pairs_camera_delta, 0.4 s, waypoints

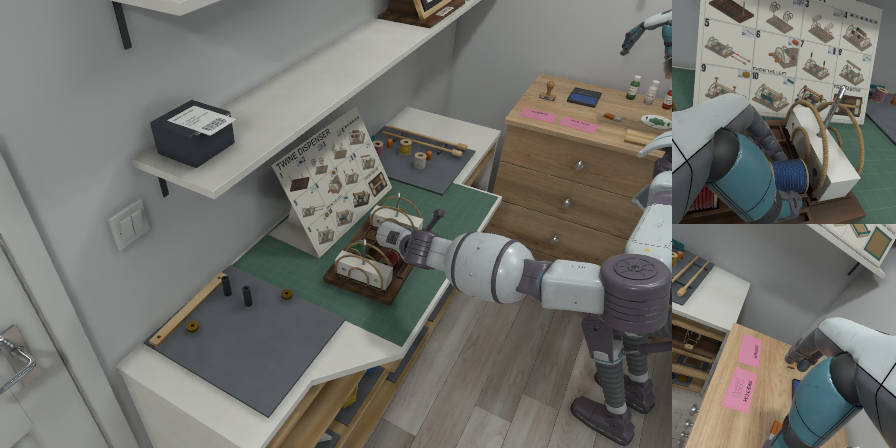R 1028 -556 1751, 0 78 63, -69 -45 57, 119, tips 21 -14 152, 30 130 154, 6 130 155. L 188 44 1504, 34 17 93, 88 29 -37, 21, tips 22 -29 153, 22 -86 154, 9 -55 79. Base. Camera 1034, -1 -78 -63

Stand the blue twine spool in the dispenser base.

R: position x=+0 y=+0 z=+0 rotation rx=+0.0 ry=+0.2 rz=-0.2 thumb thumb_x=+0 thumb_y=+0 thumb_z=+0 | L: position x=+0 y=+0 z=+0 rotation rx=+0.4 ry=-0.4 rz=-0.3 grip=+1 thumb thumb_x=+0 thumb_y=+1 thumb_z=+0 index index_x=+0 index_y=-1 index_z=+0 middle middle_x=+0 middle_y=+0 middle_z=+0 | base forward=+0 left=+1 turn_left=+0.0
